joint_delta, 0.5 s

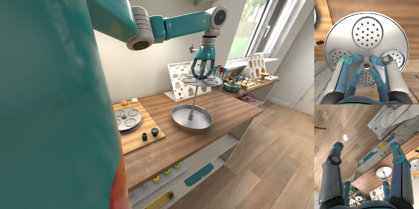R joints 92 33 -49 93 98 -115 -8, 413 -73 505, 0 0 -100, 0 100 0, 126, tips 0 -73 123, 72 0 123, 0 72 123, -72 0 123. L joints 54 50 -34 68 -115 101 61, 552 407 278, 0 1 -100, 73 68 1, 22, tips 0 18 123, 18 0 123, 0 -17 123, -17 0 123. Torso joints 612. Base. Head 60 32. Camera 121 78 428, 42 74 -53, 87 -50 0

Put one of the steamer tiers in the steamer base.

R499501500501500500501500 L486487507497471499496485t500486493i480500490m502519490r517500491 B500500500 E499500
